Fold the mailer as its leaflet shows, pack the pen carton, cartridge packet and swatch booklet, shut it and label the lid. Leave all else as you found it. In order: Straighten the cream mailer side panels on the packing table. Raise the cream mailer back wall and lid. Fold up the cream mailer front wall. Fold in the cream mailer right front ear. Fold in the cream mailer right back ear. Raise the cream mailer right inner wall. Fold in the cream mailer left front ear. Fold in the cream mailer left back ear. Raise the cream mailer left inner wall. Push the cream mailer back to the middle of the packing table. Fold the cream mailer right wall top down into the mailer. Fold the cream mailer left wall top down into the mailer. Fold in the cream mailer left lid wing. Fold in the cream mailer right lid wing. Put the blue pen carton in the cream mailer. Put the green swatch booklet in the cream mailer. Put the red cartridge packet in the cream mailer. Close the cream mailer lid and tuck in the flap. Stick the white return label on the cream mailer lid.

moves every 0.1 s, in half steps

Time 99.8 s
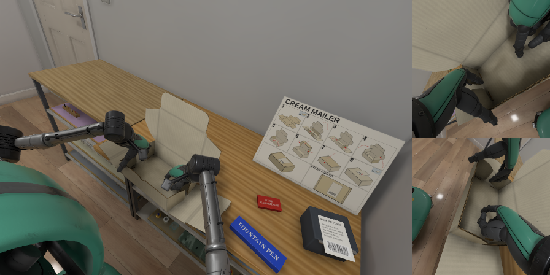C538 R495646353506599492440510579000t533579595i529611621m505540564r490537559l478538554e517600257 L453638375469595499444481419094t519514623i520414629m506395624r484399621l472401605e372609353

Ri501492502 L499512502495498503500
L499512502495498503500
Ri500491503 L500512503496500505500
L500510503497500503500
Lt500496501
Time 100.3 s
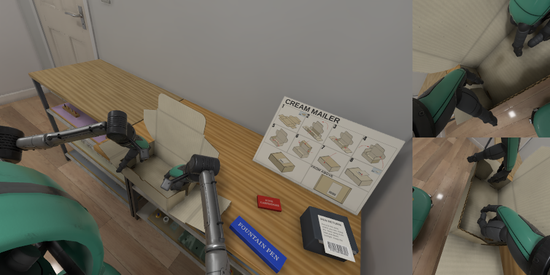C538 R495646353506599492440510579000t533579595i529611621m505540564r490537559l478538554e517600257 L453639375468595496446478419094t519514623i520414629m507396624r484399621l472401605e373609352

Lt499498501
Ri500491503 Lt499499500
Lt499500500
Ri500490503
Lt498498501
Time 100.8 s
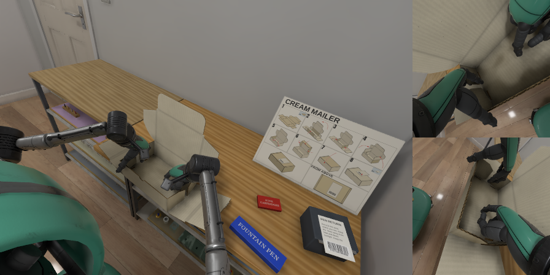C538 R495646353506600492440510579000t533579595i529611621m505540564r490537559l478538554e517600257 L453639375468595496446478419095t518515622i520414629m507396624r484399621l472401605e372609352

Ri500490504 L502504501498500506500
R501512496 L503502500498498509500
R503502500 L504502501498498509500
R502480501 L503502500496500507500
R502446501i500492502 L503502500
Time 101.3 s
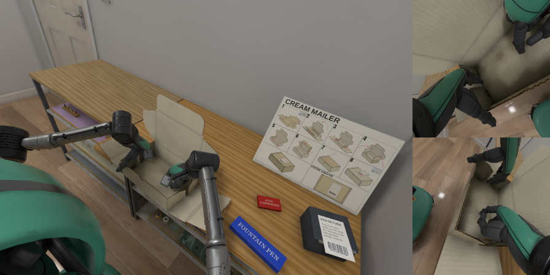C538 R495643353508599490440513579000t533579595i529602624m505540564r490537559l478538554e518600258 L453639375463593494448474419095t516514622i520414629m507394624r484399621l472401605e375609353

R500418503i500501499
R500410500i500507498 Lt499498500
R502412494i500508497 Lt498498500
R509414487
R525432471500500503500
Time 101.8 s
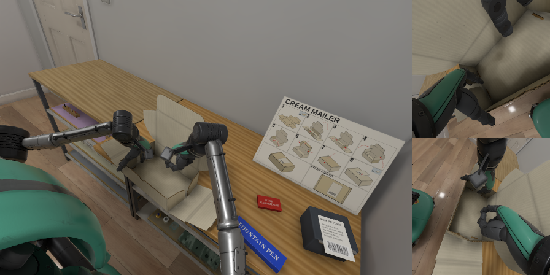C538 R497619351509599489439514578000t533579595i529609621m505540564r490537559l478538554e522594262 L453639375463593494448474419093t514512622i520414629m507394624r484399621l472401605e376609353

R550470445508502507500
R570498428514502512500
R578506422515502513500
R578508422514502512500
R577508424515502510500e493464396
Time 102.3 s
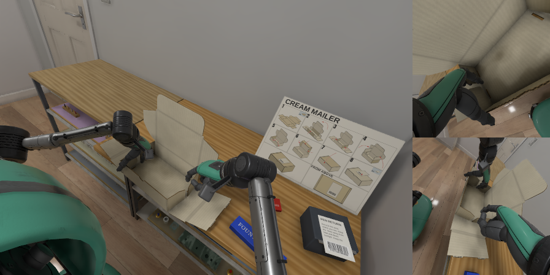C538 R516618332499600502440498580000t533579595i529609621m505540564r490537559l478538554e526586235 L453639375463593494448474419093t514512622i520414629m507394624r484399621l472401605e376609353

R576508425515502510500e484468409
R576508425514502512500e478476422
R577506427514502512500e470492440
R577508427514502512500
R562508440511502509500
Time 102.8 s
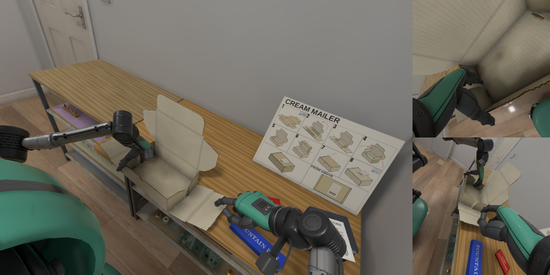C538 R536620313489598517443480580000t533579595i529609621m505540564r490537559l478538554e519582216 L453639375463593494448474419093t514512622i520414629m507394624r484399621l472401605e376609353

R530506468
R507502492
R500502500500500500500
hold
hold
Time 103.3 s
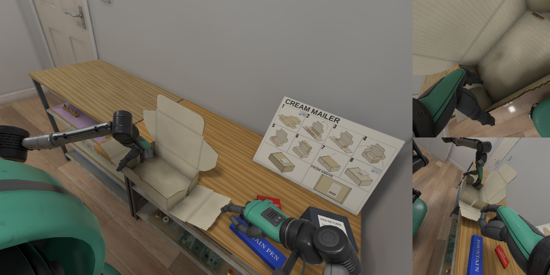C538 R538620310488597518444478580000t533579595i529609621m505540564r490537559l478538554e517584214 L453639375463593494448474419093t514512622i520414629m507394624r484399621l472401605e376609353

Rt500498501
Rt499486514i499499501m500498510
Rt495462527i497498502m500507536r500500501l500500501
Rt489427529i495496503m500536556r500502505l500500502
Rt487430517i496495503m500559549r500501505l501500502
Rt487446501i498498501m500553525l501501503
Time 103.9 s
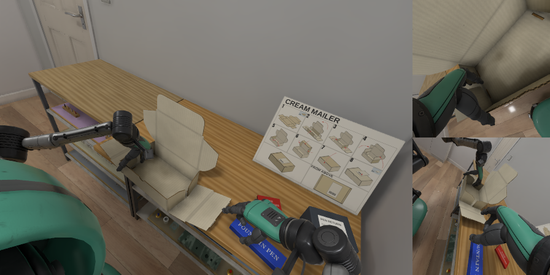C538 R538620310488598518444478580040t526527627i525607624m504557613r490538562l478538556e517584214 L453639375463593494448474419093t514512622i520414629m507394624r484399621l472401605e376609353

Rt492473495m502531504r500501502l501500502
Rm501516499
Rr500501501l500500501
Rr500501501
R499508502499506504500l500501501
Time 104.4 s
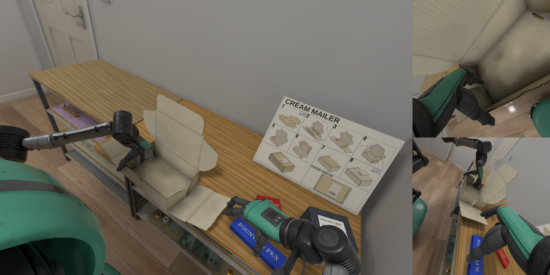C538 R538620310488598518444478580096t516488623i524603625m506606625r490540565l479538559e517584214 L453639375463593494448474419093t514512622i520414629m507394624r484399621l472401605e376609353

R495536503502522515500r500501501
R492560503506536524500
R489570504508542528500
R489568504506540527500
R490562505504528520500
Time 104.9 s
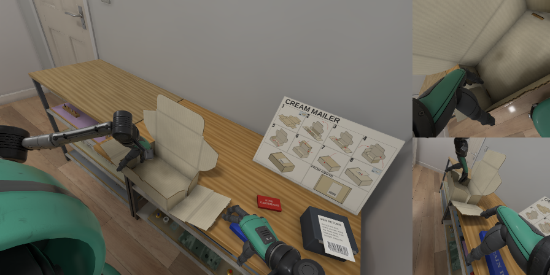C538 R536633311476593527472467590096t516487623i524603625m506606625r491540566l479539559e506593212 L453639375463593494448474419093t514512622i520414629m507394624r484399621l472401605e376609353

R492554506502516510500e477520502
R493544508
R489528509501500498500
R485502514501498498500
R483484514501496498500
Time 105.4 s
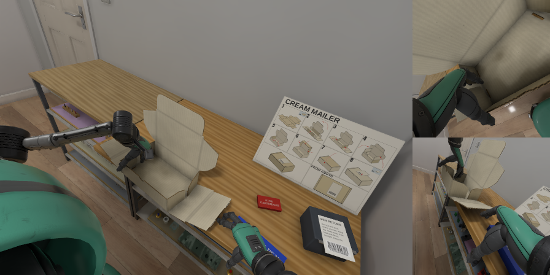C538 R532644314473591531483464592096t516487623i524603625m506606625r491540566l479539559e502597213 L453639375463593494448474419093t514512622i520414629m507394624r484399621l472401605e376609353

R484470515500496497500
R484464515500492497500
R487462515503488497500
R489464519504484495500
R489466522504478493500
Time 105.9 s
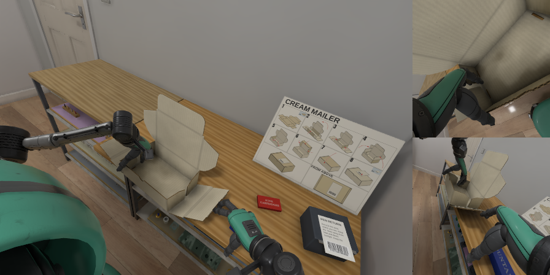C538 R529635318473591530474463589096t516487623i524602625m506606625r491540566l479539559e506596214 L453639375463593494448474419093t514512622i520414629m507394624r484399621l472401605e376609353

R489468525505474491500
R489472528506470490500m501501500
R488472532508466488500
R490472536511462488500
R491478532511464491500
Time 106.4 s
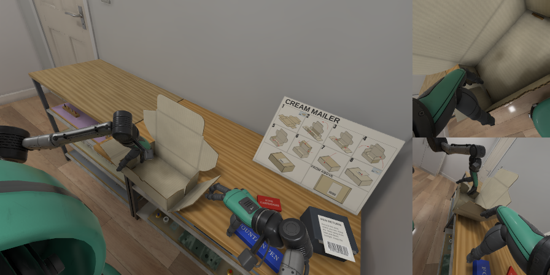C538 R526627325473592529449461577096t516487623i524602625m506606625r491540566l479539559e515595225 L453639375463593494448474419093t514512622i520414629m507394624r484399621l472401605e376609353

R496488517507480495500
hold
R500498500
R500498500500500500500m500500501
R495498506498496499500t499504501i500498500m500496500
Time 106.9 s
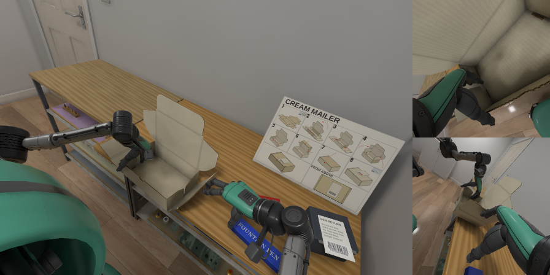C538 R525625329472592529438460568096t516487623i524602625m507606625r491541566l479539559e516595228 L453639375463593494448474419093t513512622i520414629m507394624r484399621l472401605e376609353

R479492518494486495500t499509501i500492500m500490500
R465486531491478492500t500511501i500491499m500489499
R459482535491478489500t500513501i500494499m500488500
R456482536491484489500t500512500i500493499m500488500
R456484536491490489500t500503500i500499500m500499500
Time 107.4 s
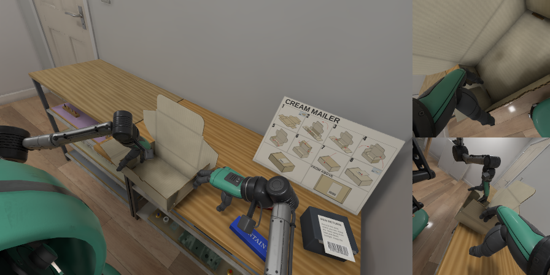C538 R517622335475595519426468560076t515501625i523592625m506592625r491541566l479539559e521595238 L453639375463593494448473419093t513512622i520414629m507394624r484399621l472401605e376609353

R457486534491496489500t500511500i500493500m500496500r500500498l500500499
R461490530494500492500t501523498i499486499m500490498r500500497l500500497
R465494525495500493500t502535495i499480499m500483497l501500497
R468498525497500495500t500496500i501500500m500500501r499500500l501500500
R471500525497500495500m500508502r499500502l500500502
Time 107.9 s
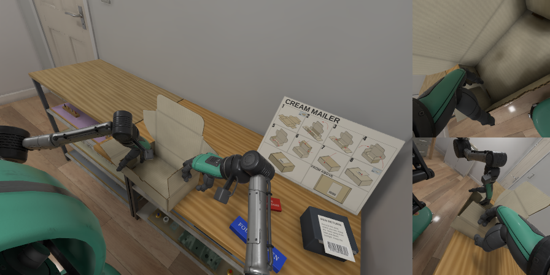C538 R506620343483598512422479559030t516530623i523574625m506575623r490540563l479539557e522595247 L453639375463593494448473419093t513512622i520414629m507394624r484399621l472401605e376609353

R470504522497500495500t499479502i501510500m500512502
R472506520497500495500i500504500m500509501r500500502l500500502
R474510520497500495500
R474514520497500495500
R476518519495500493500
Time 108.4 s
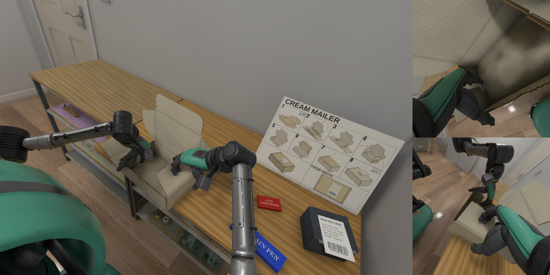C538 R499622349488599508421485560060t515509625i524583625m506585626r490540566l479539560e521597253 L453639375463593494448474419093t513512622i520414629m508394624r484399621l472401605e376609353

R480516514
R488510508497500497500m500504500
hold
hold
hold
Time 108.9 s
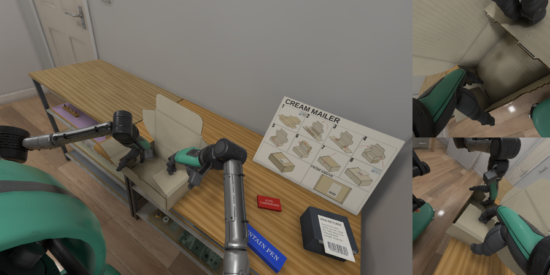C538 R497624351490599506421489560061t515509624i524584625m506586625r490540566l479539560e520598255 L453639375463593494448474419093t513512622i520414629m508394624r484399621l472401605e376609353

R490514505505500497500
R481530510508500494500m500502500
R481540510509500492500
R489538506511500491500m500499500
R496524502508500494500m500497500
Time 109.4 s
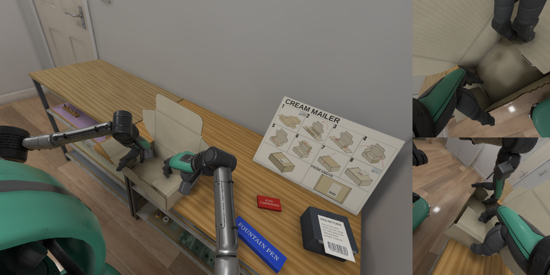C538 R493631353496599513420488560062t515509624i524584625m506588625r490540566l479539560e518600253 L453639375463593494448474419093t513512622i520414629m508394624r484399621l472401605e376609353

R500508500
R500502500
hold
Rt500503500i500497500m500497500
R499506504502500494500t500508500i500492500m500492500 L502500501502500501500
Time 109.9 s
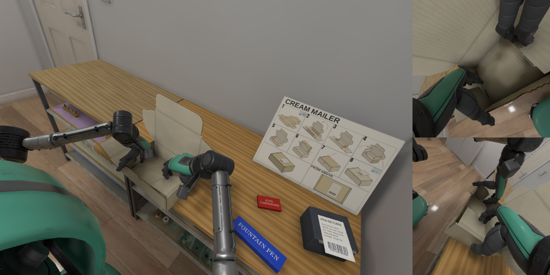C538 R493632353497599515420488559061t515509624i524584625m506585625r490540566l479539560e517600252 L453639375463593494448473419093t513512622i520414629m508394624r484399621l472401605e376609353

R498512506506500490500t500512500i500488500m500488500 L502498501
R497516503507502485500t500511500i500488500m500488500
R500520500506502484500t500498500i500488500m500493500
R498522499505502485500t500505499i499499499m500500499r500500499l500500499
R500522497505502485500t501507499m500502499r500500497l500500498
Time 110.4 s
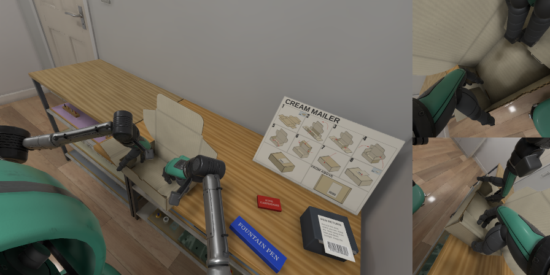C538 R493636354509598520420495560042t515514625i524572626m506571625r490540566l479539560e516601250 L453639375463593494448474419093t513512622i520414629m508394624r484399621l472401605e376609353

R502518494506502484500t501512498i500501499m500498499l500500497
R501516493506502484500t501510499i500497500r500500497
R500514494506502484500i500495500m500496499r500501498l501501498
R500512494506502484500t501508499i500495500m500496499r500501498l501501498
R502510494503502484500t501509499i500495500m500496500r500501498
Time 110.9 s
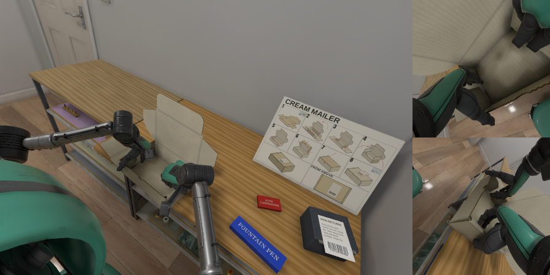C538 R494639352523594526421503562034t515521624i523571625m506569624r490541562l479540556e516601246 L453639375463593494448474419093t513512622i520414629m508394624r484399621l472401605e376609353

R504506493501502487500t501510499i500495500m500496500r500500497l500501498
R502504494501502493500t501510498i500494499m500496499
Rt502511498i499493499m500495499r500501498l500501498
R500502500t502511498i499492499m500494499r500501498 L500500500
Rt502512498i499492499l500500498
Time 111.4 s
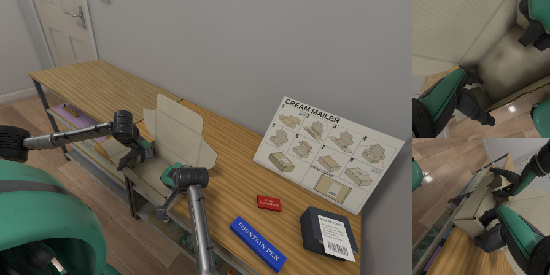C538 R495640351529592526422507563023t514527623i523567625m506564624r490542559l478541553e516601244 L453639375463593494448474419093t513512622i520414629m508394624r484399621l472401605e376609353

Rt502513497i500493498m500495498r500501498l500500498
Rt502510498i500495499m500496499
Rt502506499i500497499m500497500r499501498l500501499
Rt502503500i500498500m500499500 L498498499
Rt501502500i500499500r499500500l500500501
Rt501501500m500501500r500499502l501499502
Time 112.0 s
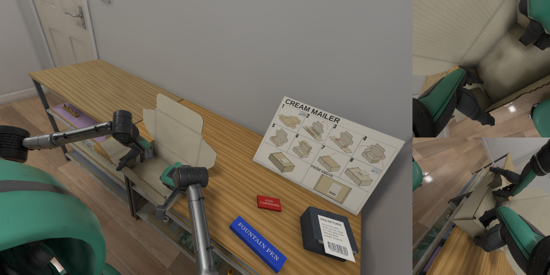C538 R495640352529592526422507563021t515528624i524565625m506562624r489543556l478542551e516601245 L453639375463593494448474419093t513512622i520414629m508394624r484399621l472401605e376609353

Rt501500500i499500500r500499503l501499503
Rr501499504l501499503
Rt501507498i500497499m500497499l501499503
R501500498t502518495i500491498m499492497l500499501
R504500498t503527491i499487496m499488495r500500499l500500499
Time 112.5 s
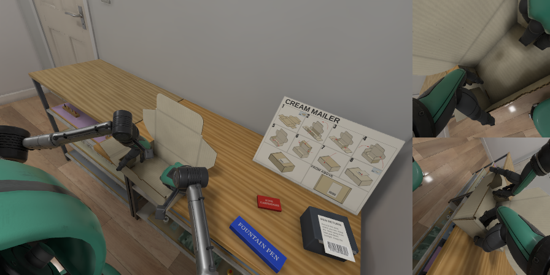C538 R495640352529592526422507563021t516528624i523565625m506563624r490542561l479540555e516601245 L453639375463593494448474419093t514512622i520414629m508394624r484399621l472401605e376609353

R504498498498500499500t503526491i498487496m499488495r499500497l500501498
Rt503527489i498486495m500486494l501501498
R501498498t503528489i498485495m500485494r500501497l500501498
R503498500498502499500t503529489l500501498
R503498500r500501498
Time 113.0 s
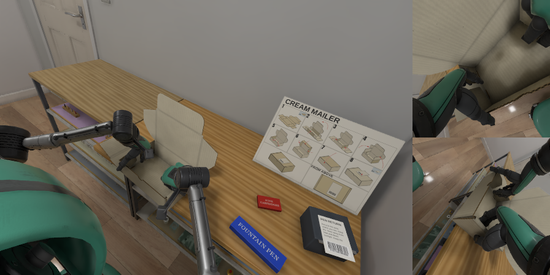C538 R496640351530592525422508563016t517530624i524562625m507561624r490542557l478541552e516601244 L453639375463593494448474419093t514512622i520414629m508395624r484399621l472401605e376609353

R501498498
R501498498
R501498498t502526489i498487496m498486494
Rm498486494
hold
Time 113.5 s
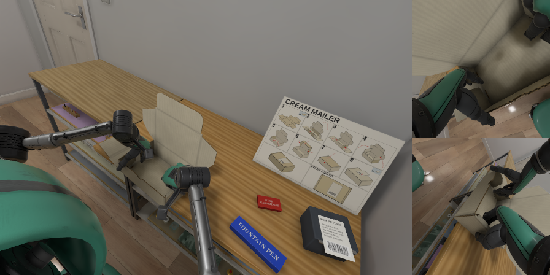C538 R497640351530592525423508563004t516537623i523556624m505556623r490543556l478542551e516601244 L453639375463593494448474419093t513512622i520414629m508394624r483399621l472401605e376609353

hold
Rt502525489i499489496m501486493
hold
hold
R500498500
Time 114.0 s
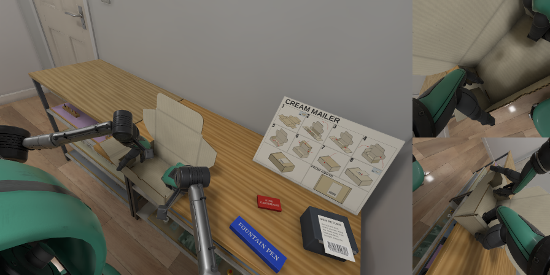C538 R497640351530592525423508563004t517536623i524555624m509555624r490543556l478542551e516601244 L453639375463593494448474419093t514512622i520414629m508394624r483399621l472401605e376609353

hold
R498498499
Ri497491496m496486492
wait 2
R501502498496500502500t500522491i499492497m496487493
R503508500492500503500t500521491i499493497m496488493
R502510501490502505500t500520492i499494498
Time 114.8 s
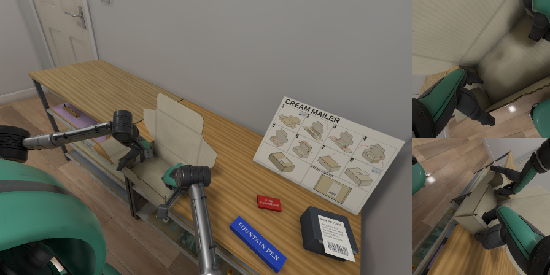C538 R496640351529593522423509563004t517536623i524555624m509555623r490543556l478542551e516601245 L453639375463593494448474419093t514512622i520414629m508394624r484399621l472401605e376609353

R502512501489502506500t500519493i499495498m496489494
R503516500489500506500
R503520500489500506500t501519493m498490495
R504522501489502506500i499496499m500491497
R506524500488502505500
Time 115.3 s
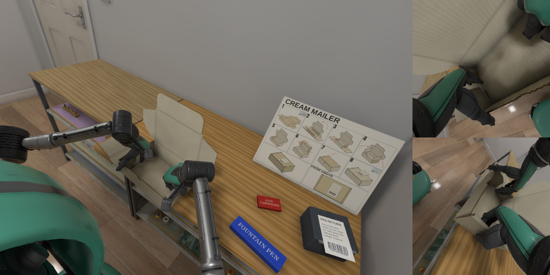C538 R496641350524596514423510563004t515535623i524555624m505554622r490543556l478542551e516601249 L453638375463593494448474419093t514512622i520414629m508394624r484399621l472401605e376609353

Ri498494498m501494499
R504522498495500503500
R504522498
hold
Rt502515495i499496498m500495498r500500501 L500500503498500499500
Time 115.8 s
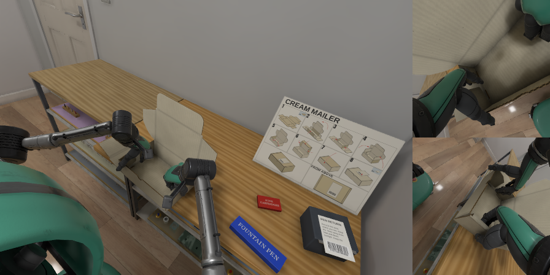C538 R496641350522597512422510562004t514535623i523554624m506554623r490543555l478542551e516601251 L453638375463593494448474419093t514512622i520414629m508394624r484398621l472401605e376609353

R504518498t501505498i500499499m500498499 L500498503494500492500
R504514498t500499500i500501500m500501500 L500498503489500482500
R504510498t500499500i500501500r500500501 L499496504486500477500
Rt500499500i500502500m500502500r500500501 L497496503486500480500
R504508498t500498500i500503500m500503500 L499496502492500488500
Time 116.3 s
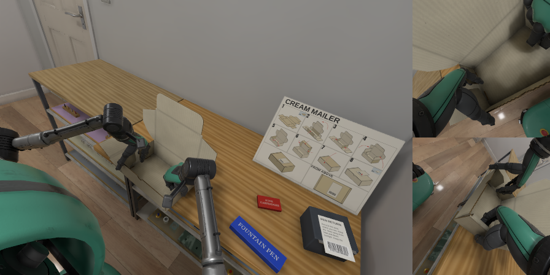C538 R496642351522597511422511562008t514532624i522556623m506555623r490544554l478542551e517601251 L453638375477596484444474421093t514512622i520414629m506395625r485399621l472401605e370610351

R504506498t500495500i500507501m500508501r500499502l500499501
Rt501493500i501509501m500511501r500498507l500500503
R504506498i501508501m500509501l501498505 L502500501500500500500
Ri501505501m500505501r500498512l501499503
Rt500499501i500503501m500502501r500498509l501498505
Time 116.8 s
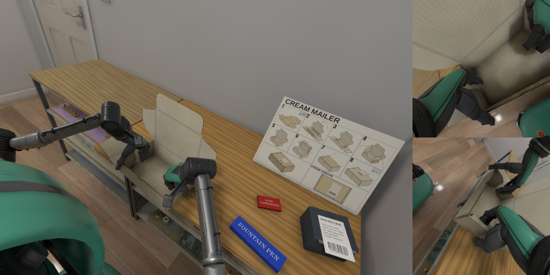C538 R496641351522597512422510562026t515525624i523566625m506567624r490541558l478540555e517601251 L453638375479596483444474422093t514512622i520414629m506395625r485399621l472401605e369610350

Rr500499509
Ri500501500r499500509l501499504
Rr499500510 L502502501
Rr500500511 L503502503
Rr500501512
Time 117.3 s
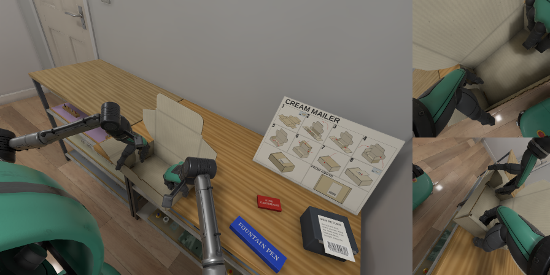C538 R496640350522597512422510562028t515525625i523568625m506568625r490539563l479539560e517601250 L453638375479596483444474422092t514512622i520414629m506395625r485399621l472401605e369610350

Rr500502512
hold
Rr500503511
R506504500492500506500
R506480502487500515500r499504510
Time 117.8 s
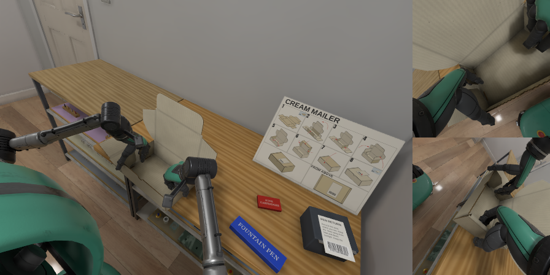C538 R496640350522597512422510562028t515525625i523568625m506568625r490539567l479539560e517601251 L453638375479596483444474422092t514512622i520414629m506395625r485399621l472401605e369610350

R506460505483500520500r499503508
R503442505484500521500r500501501
R503432503487500521500r500499495
R502424501490500518500r500499493
R502438501494500510500
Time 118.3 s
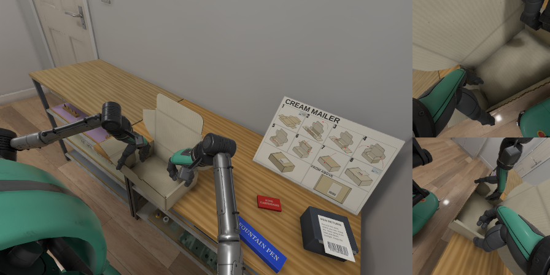C538 R497624351503600500421503561028t515525625i523568625m506568625r490541571l479539560e520597259 L453638375479596483444474422092t514512622i520414629m506395625r485399621l472401605e369610351

R499470502r500500497
Rr500500498
Rr500500498
hold
Rr500499498
hold
R500502500
hold
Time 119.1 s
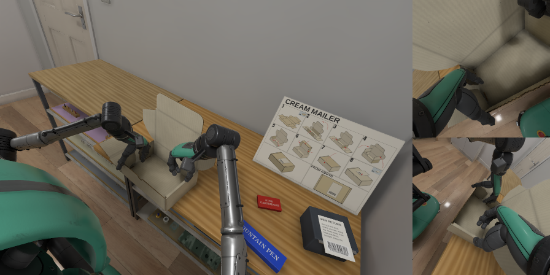C538 R496620351502600498421502561028t515525625i523568625m506568625r490540567l479539560e521596261 L453638375479596483444474422092t514512622i520414629m506395625r485399621l472401605e369610350

hold
hold
Rt505502500i501505501m500501501
Rt528515497i502524500m500514504r500499505l500500501
Rt547534485i503547492m500540503r499507531l500500514
Rt546552468i502561478m499569487r495547553l492521540
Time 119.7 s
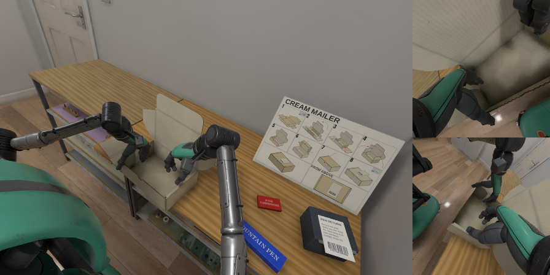C538 R496620351502600498421502561038t553546618i526603623m507595630r489540587l479538569e521596261 L453638375479596483444474422092t514512622i520414629m506395625r485399621l472401605e369610350

Rt521559457i501547476m498565476r493592534l483564537
Rt494549462i500524483m498540479r494592502l481581510
Rt486529477i500509492m499514489r497556482l486561486
Rt489511492i500502498m499501499l497520489
Rt498496506i501493506m500475515r501494504l499504496
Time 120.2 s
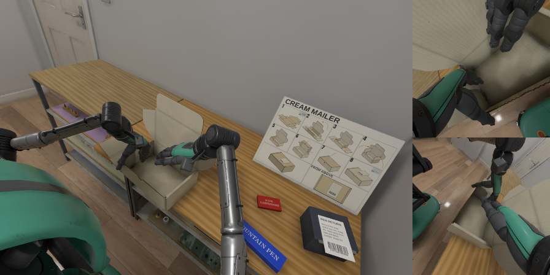C538 R496620351502600498421502561025t557603574i527639602m504647608r483639604l459618590e521596261 L453638375479596483444474422092t514512622i520414629m506395625r485399621l472401605e369610350

Rt494488514i502484513m500420512r503446517l502483510
Rt486482517i502479515m501397473r506405491l511440509
Rt478481514i501478514m501423445r506414451l518421478
Rt482489506i500485508m501470449r504454443l515442454
Rt489493502m500496478l509479460
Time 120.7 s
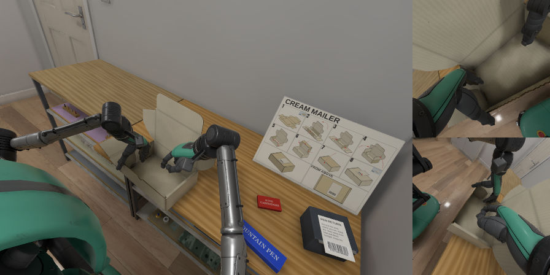C538 R496620351502600498421502561000t537582594i529613620m505539574r490537572l476538575e521596261 L453638375479596483444474422092t514512622i520414629m506395625r485399621l472401605e369610350

Ri500497501m500500493l502500482
Rt499497501m500501495r500501494l501501494
R496506505495508496500
R488518514488524489500m500501497
R480532520485532484500l500500499
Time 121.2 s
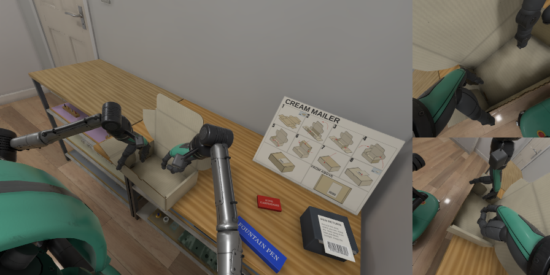C538 R495622352505600494426508567000t533578595i529610621m505540564r490538559l478538555e520597262 L453638375479596483444474422092t514512622i520414629m506395625r485399621l472401605e369610350

R479544521485534481500
R480556517488526487500
R486568509494516492500
R493572502497508495500
R496564499497506497500
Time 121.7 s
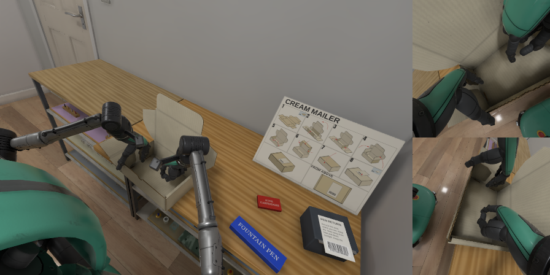C538 R491638355513597482443522579000t533578595i529610621m505540564r490538559l478538554e515601266 L453638375479596483444474422092t514512622i520414629m506395625r485399621l472401605e369610350

R500550497498504499500
R505534494
R508528488
R509536489
R508538491
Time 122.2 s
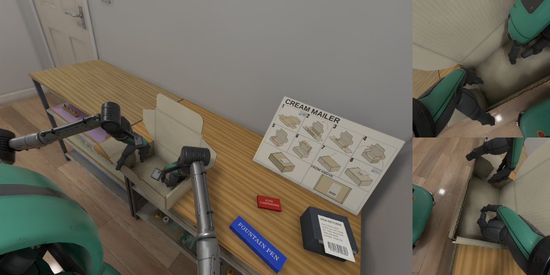C538 R492645354510598486444518581000t533578595i530612620m505540564r490538559l478538554e514602262 L453638374479596484444474422092t514512622i520414629m506395625r485399621l472401605e369610350

hold
Ri498497502
L502502504
R502532494i497496502
Ri497495502 L500490503
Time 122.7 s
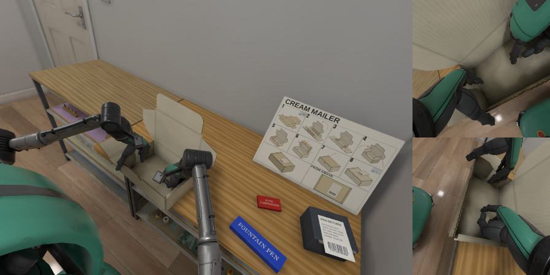C538 R492645354509599487444516581000t533578595i530613620m505540564r490538559l478538554e515602261 L453638374479596484444474422092t514512622i520414629m506395625r485399621l472401605e369610350

L497468503
Ri496494503 L496448505
Ri496493503 L493438508
L492432509e513484525
L489428512
